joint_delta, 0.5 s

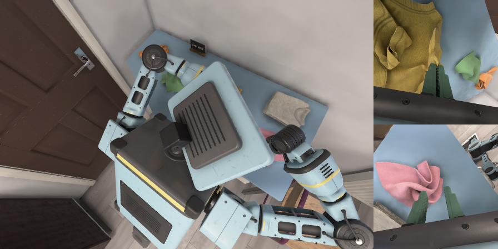R joints 134 66 -76 133 110 -104 10, 364 -275 972, 1 0 -100, -87 50 -1, 31. L joints 151 10 -113 107 111 -100 84, 425 112 927, 1 54 -84, 4 84 54, 3. Torso joints 324. Base. Camera 66 -163 1746, 25 30 -92, 59 -80 -10

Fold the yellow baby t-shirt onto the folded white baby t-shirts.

R500501500500500500499500 L492474495481503491509502 B500500500
